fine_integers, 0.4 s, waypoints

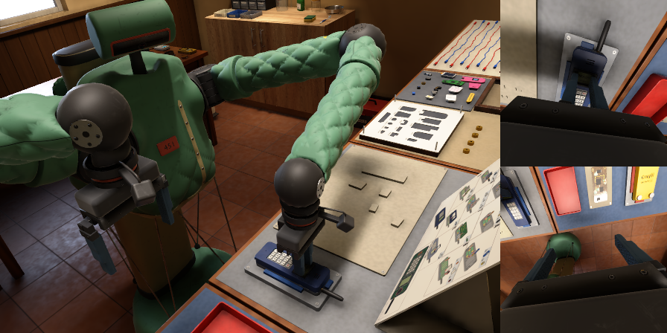R 528 -438 260, 0 0 -100, 0 -100 0, 110. L 674 -192 48, 0 1 -100, 0 -100 -1, 22. Camera 954 -671 659, -53 65 -54, 81 57 -11
52845,-43804,25975,-31395,-21,30,11000,67364,-19180,4828,-31363,35,-60,2219

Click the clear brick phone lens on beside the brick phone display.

52858,-43808,25981,-31392,-25,33,11000,67373,-19150,4192,-31351,40,-52,2223
